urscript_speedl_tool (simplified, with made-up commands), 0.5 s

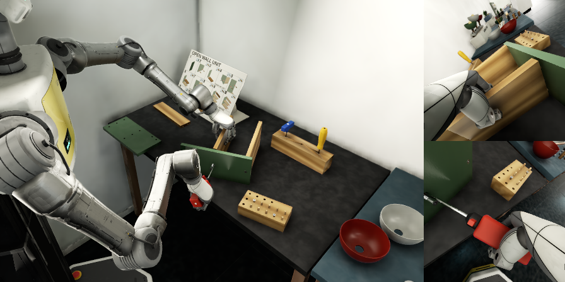R -56 962 869, -36 90 25, 85 43 -31, 0, tips 17 40 129, 24 57 132, 6 49 130, -11 57 130. L 58 893 1157, 5 100 0, -94 5 34, 10, tips 15 -31 134, 26 -57 135, 6 -57 135, -11 -57 132. Base. Camera 1736, 0 61 79, 100 0 0

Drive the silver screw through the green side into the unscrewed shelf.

right: speedl(in_tool([0.009, 0.000, 0.002, 0.00, 0.00, 0.00]), a=5)
right: rq_move(255)
right: set_thumb([0.000, 0.000, 0.000])
right: set_index([0.000, 0.000, 0.000])
right: set_middle([0.000, 0.000, 0.000])
right: set_ring([0.000, 0.000, 0.000])
left: speedl(in_tool([0.000, 0.000, 0.000, 0.00, 0.00, 0.00]), a=5)
left: rq_move(255)
left: set_thumb([0.000, 0.000, 0.000])
left: set_index([0.000, 0.000, 0.000])
left: set_middle([0.000, 0.000, 0.000])
left: set_ring([0.000, 0.000, 0.000])
set_base([0.000, 0.000, 0.000])
